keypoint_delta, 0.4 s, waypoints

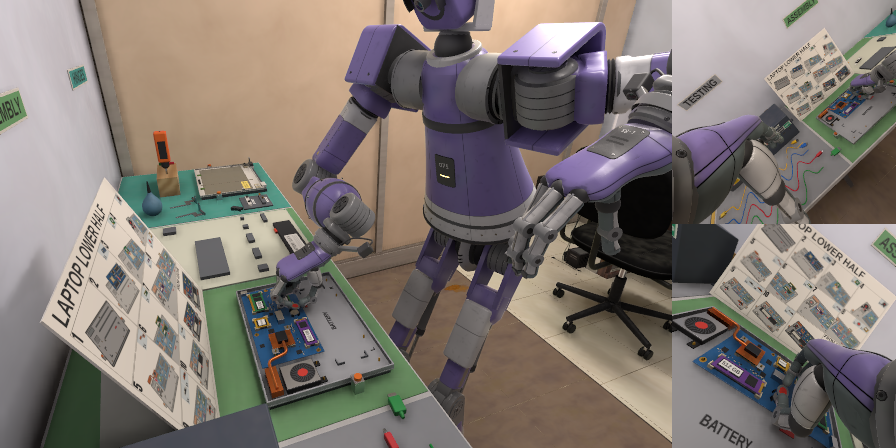R -89 500 666, -15 99 -6, -92 -16 -36, 6, tips 18 31 108, 18 59 109, 6 44 65, -10 42 57. L 246 212 381, 0 100 0, 98 0 19, 96, tips 15 12 123, 21 -106 124, 4 -106 125, -13 -107 122. Base. Camera 528, 0 43 90, 100 1 0

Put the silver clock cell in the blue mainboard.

R497506502495498497506500501t501505497i501494498m500500500r500500500
